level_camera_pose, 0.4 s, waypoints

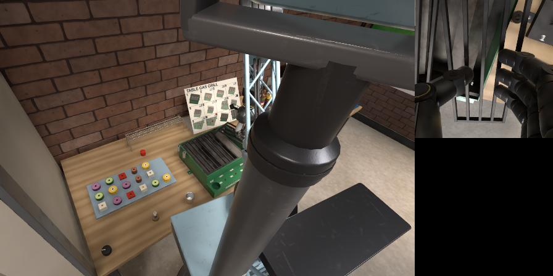R 265 775 901, 1 100 1, 63 -1 78, 32, tips 0 -27 175, 30 28 178, 0 28 178, -30 28 178. Base. Camera 947, 6 68 73, 100 -9 0
R566694475501600501563499578032t500500500i500500500m500500500r500500500 B500500500

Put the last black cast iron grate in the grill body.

R555698475501600500579499561018t500520493i500489497m500489497r500489497
